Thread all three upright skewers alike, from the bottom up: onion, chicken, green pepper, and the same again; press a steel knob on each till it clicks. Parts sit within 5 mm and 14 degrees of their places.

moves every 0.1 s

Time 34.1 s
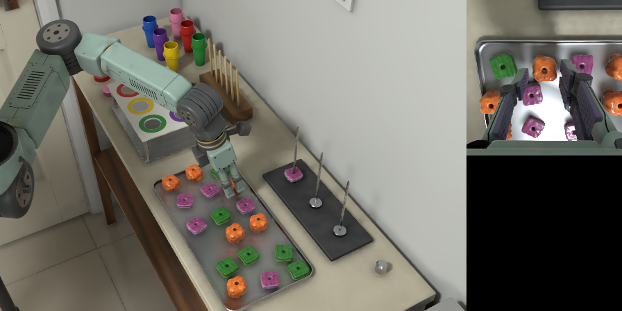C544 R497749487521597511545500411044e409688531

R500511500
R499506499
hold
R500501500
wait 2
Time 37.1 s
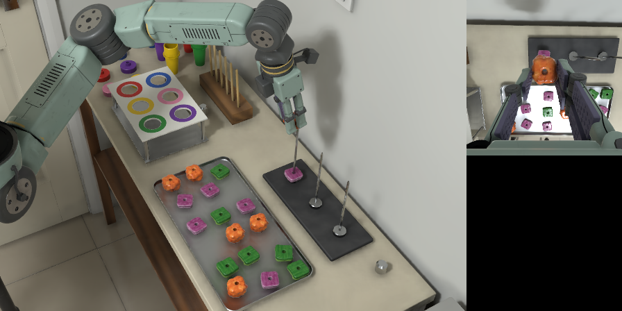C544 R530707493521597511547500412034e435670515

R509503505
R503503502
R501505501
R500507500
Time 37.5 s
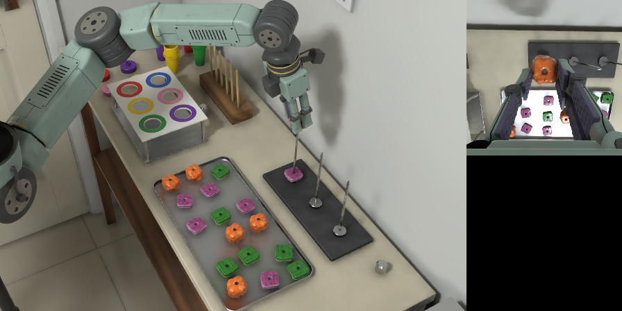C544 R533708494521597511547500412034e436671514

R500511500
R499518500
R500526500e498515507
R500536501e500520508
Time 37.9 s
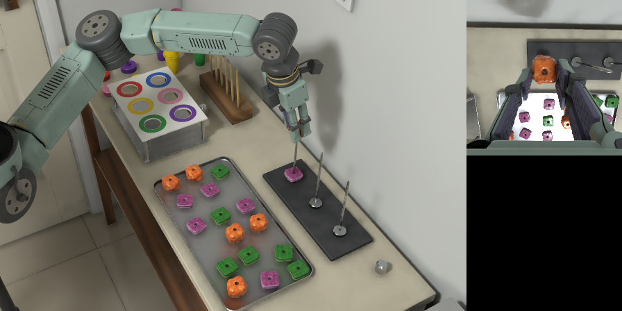C544 R533716494521597511547500412034e436675516

R500542500
R500545500
R500546500
R500540500
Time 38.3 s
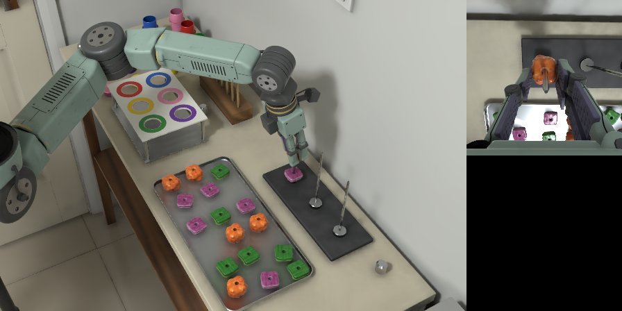C544 R533732494521597511547500412034e435684519

R500531500
R500518500
R499509501
hold
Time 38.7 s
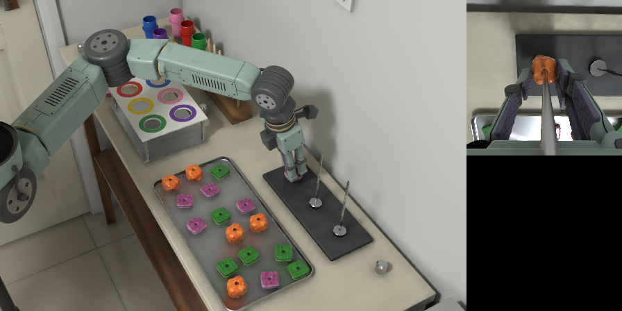C544 R533744494521597511547500412034e435688521

R500500500
hold
hold
R500500500500500500510
hold
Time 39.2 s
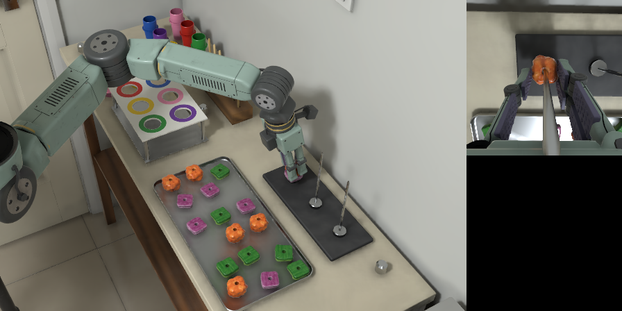C544 R533744495521597511547500412038e435688521

hold
hold
R497494498
R490483494
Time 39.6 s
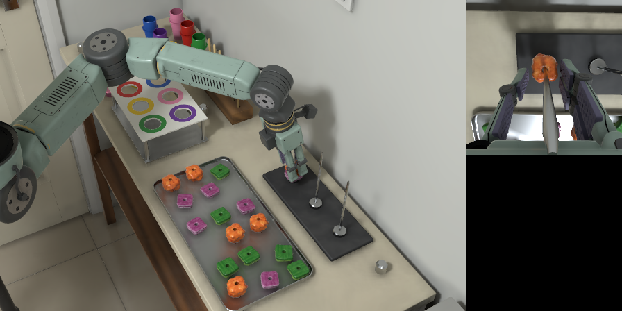C544 R532742494521597511547500412044e435688521

R480481487500499500500
R469491480500497500500
R462501476500497500500
R459506474500497501500
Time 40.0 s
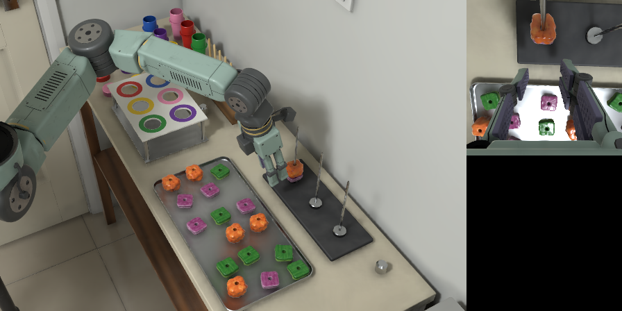C544 R518739485522597512550500414044e428684523

R459507474500497501500
R460506474500497501500e486500506
R460506474499496501500e487500505
R460506474499496501500
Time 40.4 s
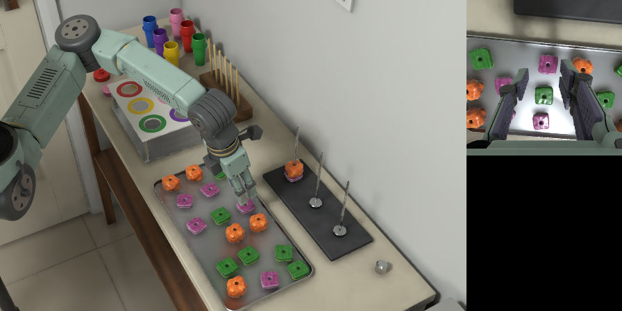C544 R503741476521597513554500416044e421683526

R465506477
R473505483500498501500
R484503490
R493501496
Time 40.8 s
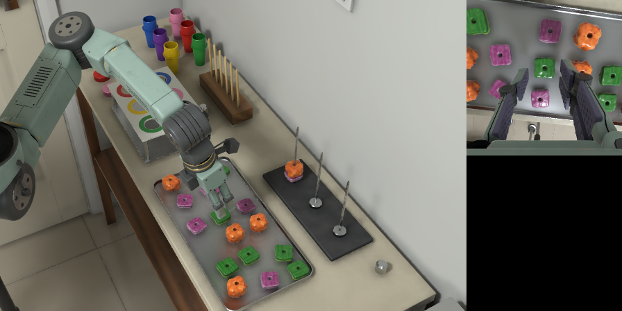C544 R491743468520597514557500418044e418681526

hold
hold
hold
R500510499
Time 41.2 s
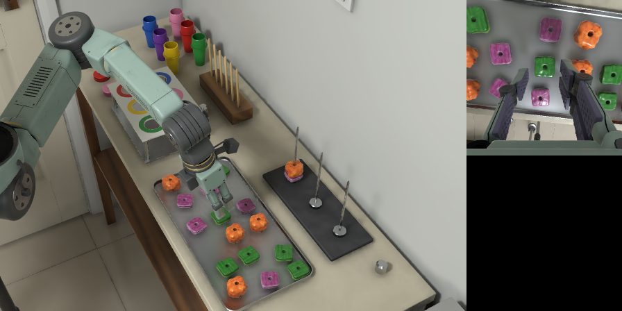C544 R491743468520597514557500418044e418681527

R500519499
R500522500
R500518500
R500512500
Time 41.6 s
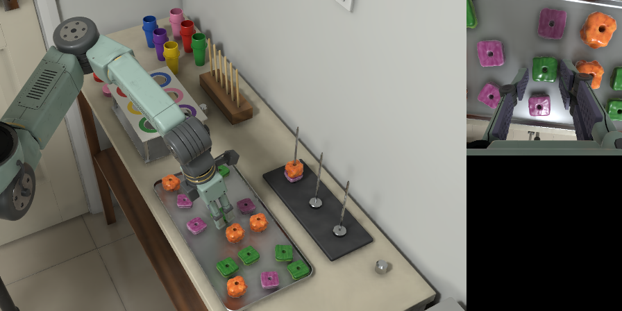C544 R491752468520597514557500418044e419685527

R500507500
R500503500
hold
hold
R500500500500500500488
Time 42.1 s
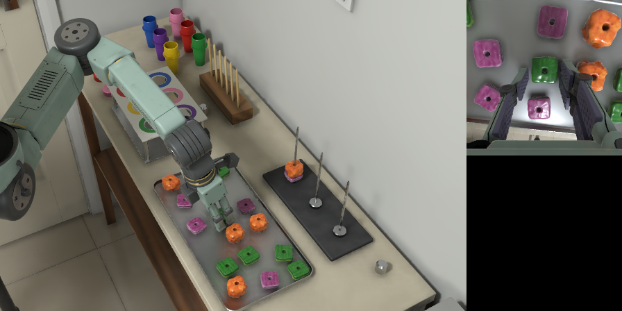C544 R491753468520597514557500418044e420686527

hold
hold
hold
hold
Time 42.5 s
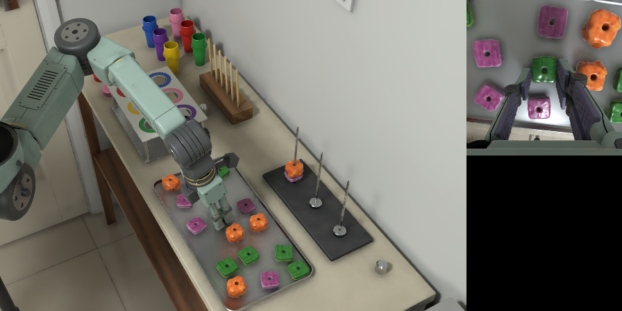C544 R491753468520597514557500418035e420686527

hold
R500497500
R502481502
R507463504500501500500
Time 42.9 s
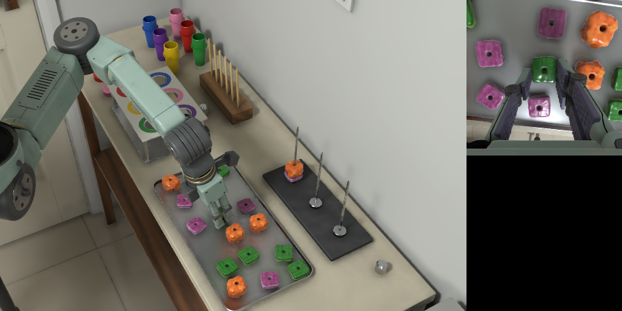C544 R491750468520597514557500418035e419684527

R517457511500502500500
R528458518500503500500
R534463522500503500500
R536465523500503500500
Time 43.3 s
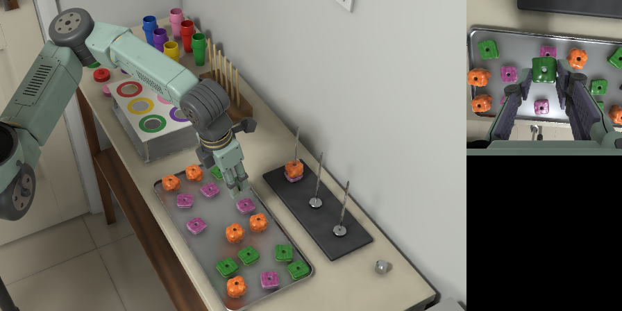C544 R501732475520597513553500415035e420678525

R537465524500503500500
R538465524500503499500
R538466525501503499500
R536467523
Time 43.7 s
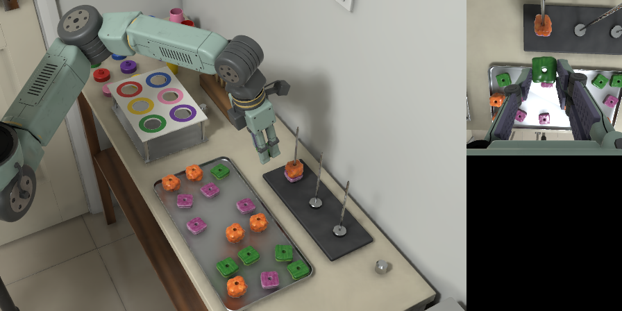C544 R518717485520597511549500413035e427674521

R529473519501502499500
R522480514
R512489508
R504497503
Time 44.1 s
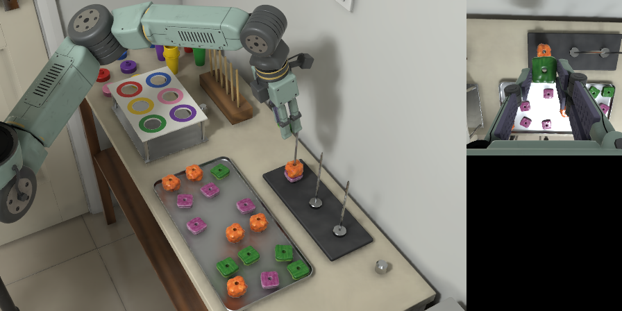C544 R527708491521597511548500412035e433671516

hold
hold
hold
R508500504500501500500
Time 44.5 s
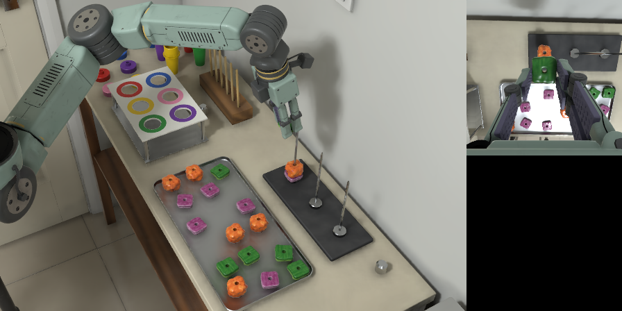C544 R527708491521597512548500412035e432671516

R515500508
R515502508
R509503505
R503503502
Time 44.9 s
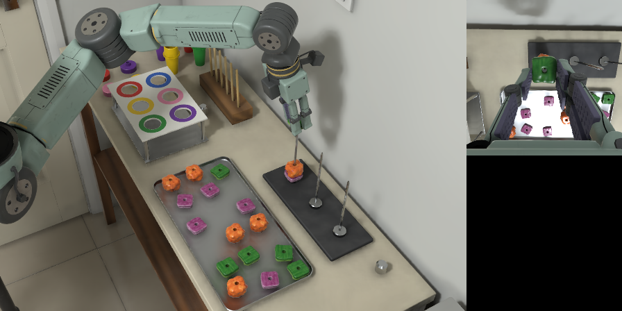C544 R533709494521597511547500412035e436672515

R501504500
R500507500
R500511500e500509504
R499521501
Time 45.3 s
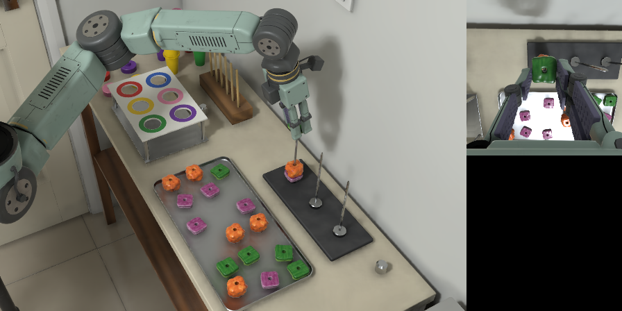C544 R533713494521597511547500412035e436674515

R500530501
R500541500
R500548500
R500545500
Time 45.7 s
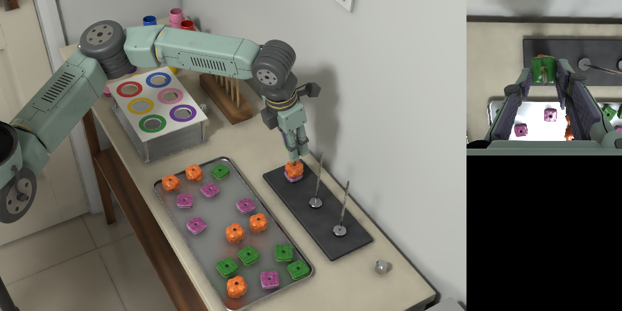C544 R533731494521597511547500412035e436682519

R500535500
R499521500
R499510500
R500502500
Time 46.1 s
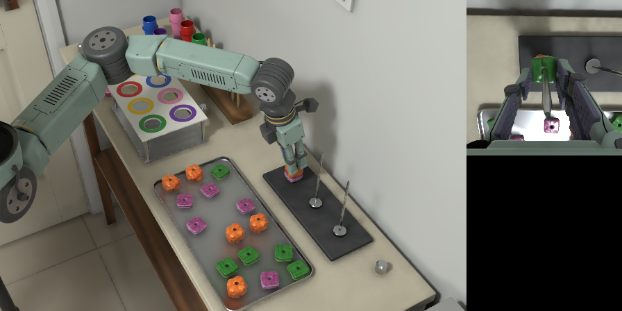C544 R532739494521597512547500412035e435686520

hold
hold
hold
R500499500500500500510
hold
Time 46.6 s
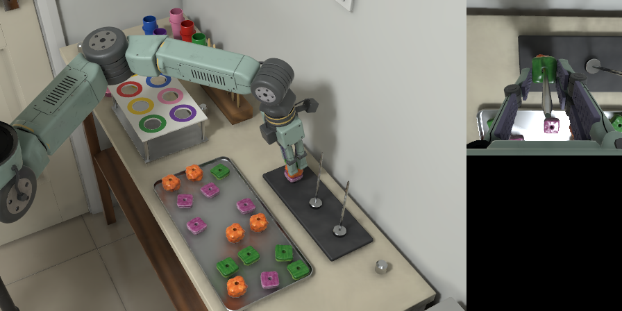C544 R532739494521597512547500412036e435687520

hold
hold
R493496497
R480490491500499500500
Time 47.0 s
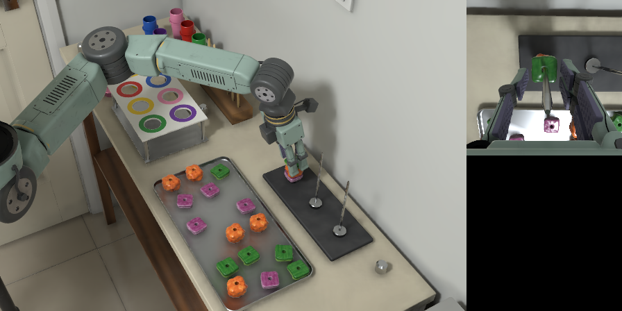C544 R532738494521597511547500412045e435686520

R466490488500498500500
R455499490500496500500
R448507492500495501500
R445510493499494501500
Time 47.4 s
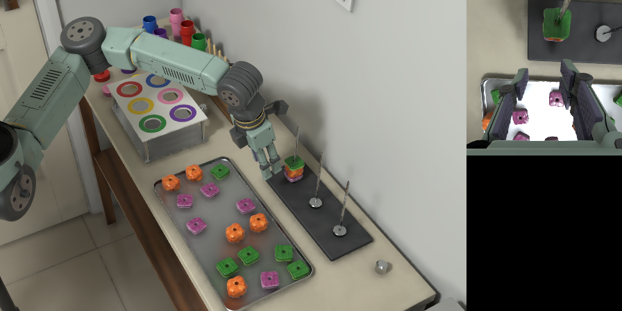C544 R514737490522597513551500414045e422683526

R444512494499494501500e459504514
R445512495499494501500e461505511
R451511495500494501500e465503508
R461508496500495501500
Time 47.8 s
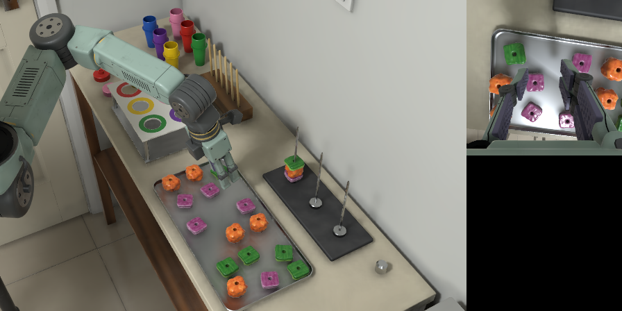C544 R491741487521597515559500419045e405684531

R475506497
R489503499
hold
hold
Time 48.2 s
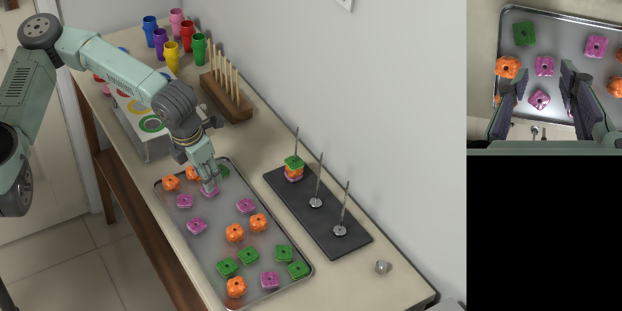C544 R485743486520597515561500420045e400685531

hold
R500509500
R500519500
R500521500
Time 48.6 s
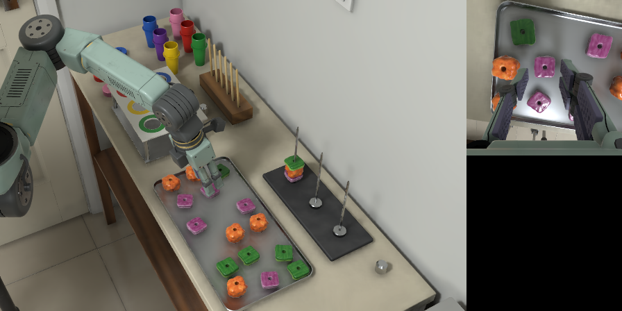C544 R485746486519597515561500420045e400686532

R500518499
R500512499
R500507500
R500503501
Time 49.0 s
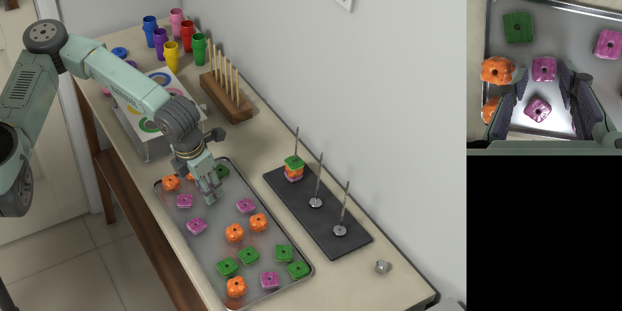C544 R485753486519597515561500420045e401689532

R500501500
hold
hold
R500500500500499501487
hold
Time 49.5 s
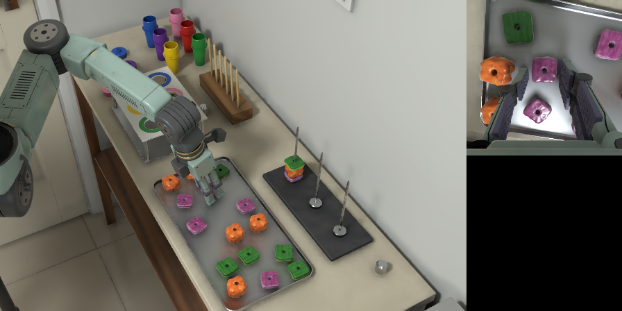C544 R485753486519597515561500421041e401689532

R500500500500500500500
hold
hold
hold
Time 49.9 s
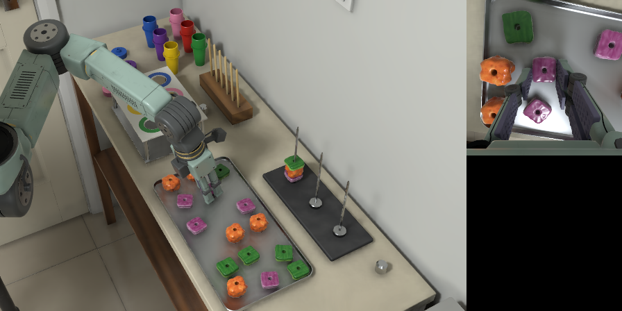C544 R485753486519597515561500421034e401689532

R500497500
R503481501500501500500
R508463501500502500500
R519457502500503500500
